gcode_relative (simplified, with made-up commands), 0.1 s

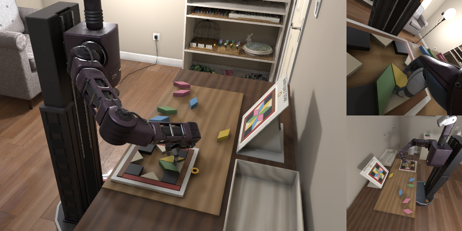R 389 -166 45, 1 0 -100, -64 77 -1, 27, tips 13 11 104, 13 66 106, 5 36 57, -9 35 50, -18 34 46. Base. Camera 554 -1068 824, -15 83 -54, 98 20 3

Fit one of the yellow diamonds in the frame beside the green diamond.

G91 G1 X0.0 Y0.2 Z5.4 A0.0 B0.0 C0.0 S31.7
M100 (thumb) 0.3 -2.1 0.0
M100 (index) -0.7 2.5 -0.1
